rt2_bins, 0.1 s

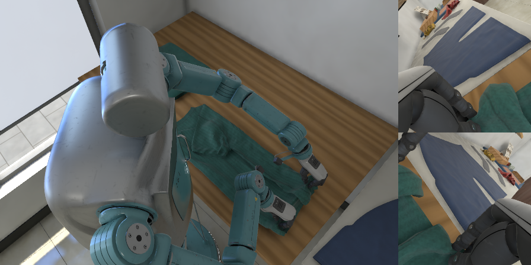R 436 -41 874, 7 -4 -100, 88 -46 8, 0, tips 15 33 125, 22 48 125, 2 48 126. L 557 89 873, 5 -3 -100, -80 60 -6, 1, tips 15 -32 124, 21 -48 125, 6 -48 126. Base. Camera 224 -422 1888, -5 59 -80, 100 1 -6

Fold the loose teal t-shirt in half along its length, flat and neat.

0 126 130 134 126 125 128 255 128 128 128 128 128 128 128 128 128 127 130 134 127 127 128 255 128 128 128 128 128 128 128 128 128 128 128 128
